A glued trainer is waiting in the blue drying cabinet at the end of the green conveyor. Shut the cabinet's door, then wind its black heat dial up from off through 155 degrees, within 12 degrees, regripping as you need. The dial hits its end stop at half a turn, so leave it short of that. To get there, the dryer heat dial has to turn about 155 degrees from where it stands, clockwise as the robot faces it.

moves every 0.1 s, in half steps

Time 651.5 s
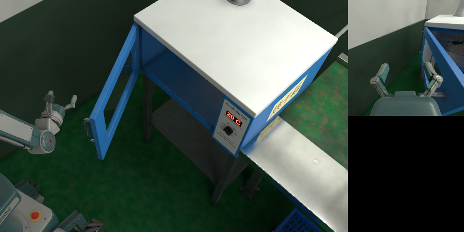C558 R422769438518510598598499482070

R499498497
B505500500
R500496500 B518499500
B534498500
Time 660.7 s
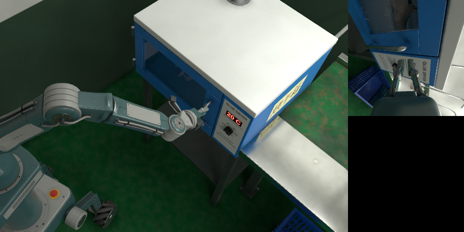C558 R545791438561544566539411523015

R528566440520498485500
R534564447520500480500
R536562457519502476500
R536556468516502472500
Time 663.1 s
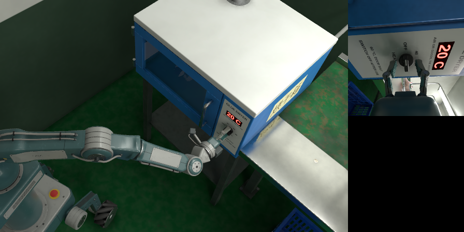C558 R569816433571500571500400500040

hold
hold
hold
hold
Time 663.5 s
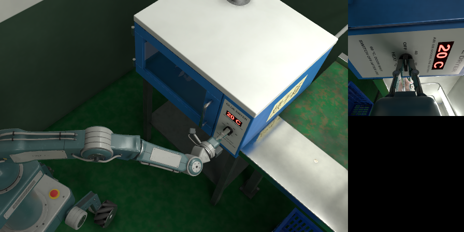C558 R569816433571500571500400500009

hold
R498496499502500501500
R498496499511500509500
R498496499523500523500
R498496499542500540500
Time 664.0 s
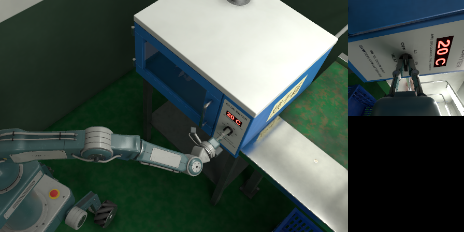C558 R569816433571500571513402487009

R498496499559500556500
R498496499564500563500
R498496499566500564500
R498496499564500563500
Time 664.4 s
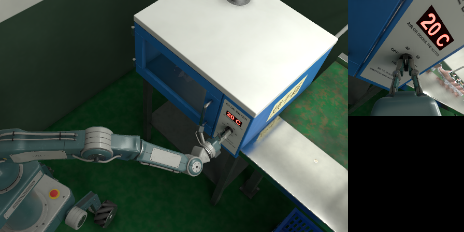C558 R569816433571500571553435447009

R498496499564500563500
R498496499565500565500
R498496499565500565500
R498496499563502565500
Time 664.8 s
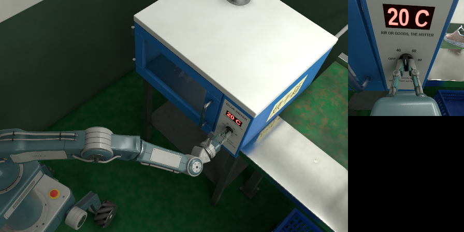C558 R569816433570500571571498430009

R498496499563502565500
R498496499563500565500
R498496499565500565500
R498496499563500565500
